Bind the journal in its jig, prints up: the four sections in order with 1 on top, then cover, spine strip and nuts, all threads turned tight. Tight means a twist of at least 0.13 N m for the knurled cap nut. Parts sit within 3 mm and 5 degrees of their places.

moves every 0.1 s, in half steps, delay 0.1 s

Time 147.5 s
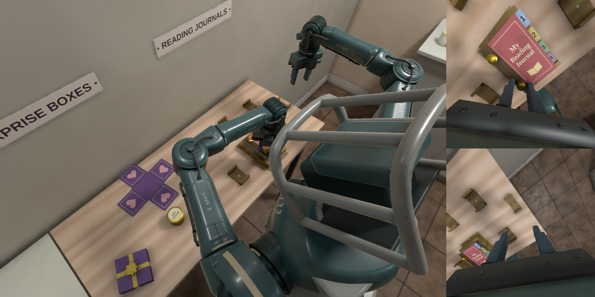C556 R572664445500600500592500539050e629621398 L534690380500600501599500489025e475629334

L500500500500386500500
L500500500500386500500
L500500500500386500500
L501500499500386500500
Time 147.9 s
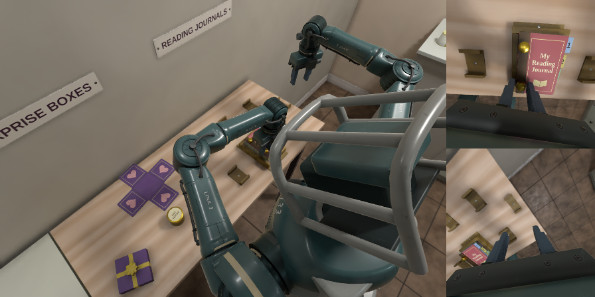C556 R572664445500600500592500539050e629621398 L534690380499600501575500567025e476625334

L501500499500386500500
L500500500500386500500
L500500500499384499500
L500500500499384499500
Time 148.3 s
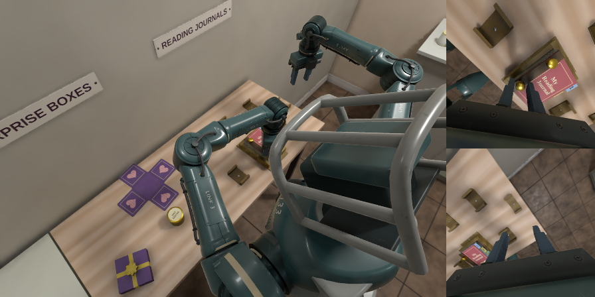C556 R572664445500600500592500539050e629621398 L534690380499600500501500600025e477623334

L500498500499384501500
L501498499499386501500e510478499
L500500500500386500500
L500500500500386500500
